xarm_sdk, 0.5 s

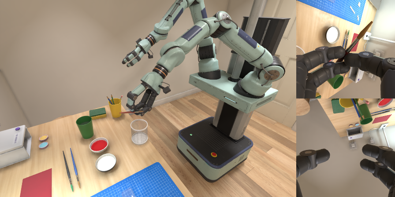R 757 -201 306, 85 0 -53, 15 96 24, 57, tips 0 -40 166, 15 39 167, -15 39 167. L 881 145 226, 74 13 -66, 61 28 74, 0, tips 0 9 158, 15 -10 159, -15 -3 159. Camera 1072 600 582, -43 -74 -52, -86 50 0
right.set_servo_cartesian([757.5, -201.0, 306.0, 155.8, 54.4, 150.9])
right.set_gripper_position(319)
right.move_thumb(0.0, -40.4, 165.5)
right.move_index(15.2, 39.1, 167.0)
right.move_middle(-15.2, 39.3, 167.4)
left.set_servo_cartesian([881.3, 145.3, 226.4, 131.7, 7.4, 106.3])
left.set_gripper_position(0)
left.move_thumb(0.0, 9.1, 158.2)
left.move_index(15.2, -10.0, 159.5)
left.move_middle(-15.2, -3.1, 158.8)

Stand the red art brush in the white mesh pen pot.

right.set_servo_cartesian([757.3, -201.1, 306.0, 155.7, 54.4, 150.9])
right.set_gripper_position(320)
right.move_thumb(0.0, -40.0, 165.4)
right.move_index(15.2, 39.3, 166.9)
right.move_middle(-15.2, 39.6, 167.4)
left.set_servo_cartesian([870.0, 126.0, 247.9, 126.9, -9.7, 92.9])
left.set_gripper_position(2)
left.move_thumb(0.0, 6.1, 156.8)
left.move_index(15.2, -3.7, 155.5)
left.move_middle(-15.2, -1.0, 157.5)
